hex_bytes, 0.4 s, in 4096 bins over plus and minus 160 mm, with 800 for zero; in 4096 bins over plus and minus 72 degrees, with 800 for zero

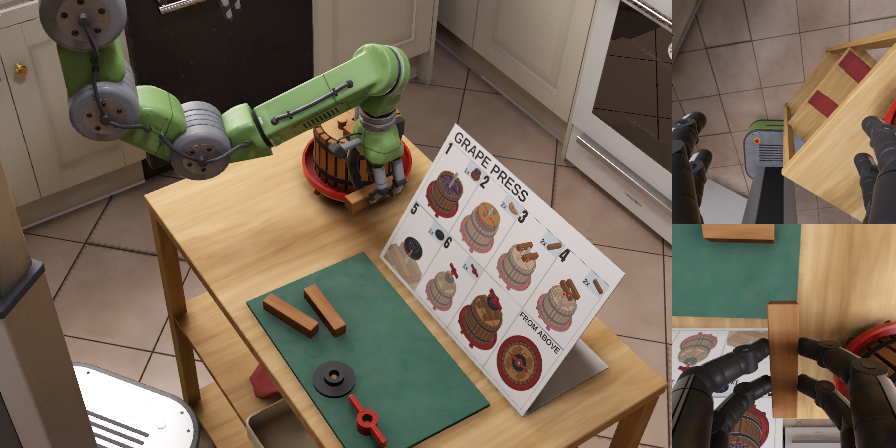R 77 1139 1229, 0 100 0, -55 0 83, 18, tips 18 -17 146, 18 17 146, -18 17 146, -18 -17 146. L -267 1045 1676, 0 100 0, 92 0 -38, 126, tips 18 74 147, 18 -74 147, -18 -74 147, -18 74 147. Base. Camera 1328, 1 71 71, 100 -1 0

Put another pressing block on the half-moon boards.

5EAC865A68058037D1FA6800800800800800800800800800800800800800800800800800800000800800800800800800800800800800800800800800800
